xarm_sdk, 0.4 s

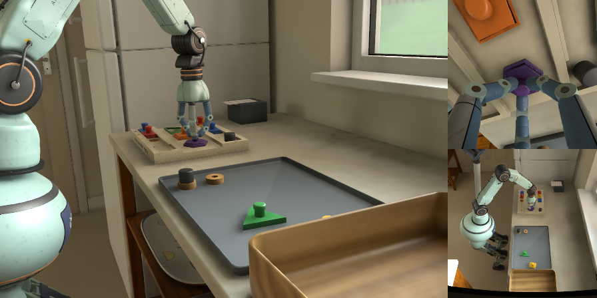R 408 182 56, -1 0 -100, 59 -81 0, 16, tips 0 -15 145, 13 7 146, -15 9 146. Base. Camera 43 -945 321, 36 90 -26, 92 -38 -5
arm.set_servo_cartesian([407.6, 182.3, 55.6, -179.9, 0.3, 36.0])
arm.set_gripper_position(93)
arm.move_thumb(0.0, -15.3, 145.5)
arm.move_index(12.7, 6.8, 145.9)
arm.move_middle(-15.4, 8.6, 145.8)
base.move(0.0, 0.0, 0.0)

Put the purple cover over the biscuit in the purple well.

arm.set_servo_cartesian([407.6, 182.2, 55.2, -179.9, 0.3, 36.0])
arm.set_gripper_position(154)
arm.move_thumb(0.0, -20.8, 145.5)
arm.move_index(17.2, 9.1, 146.3)
arm.move_middle(-19.9, 10.8, 146.0)
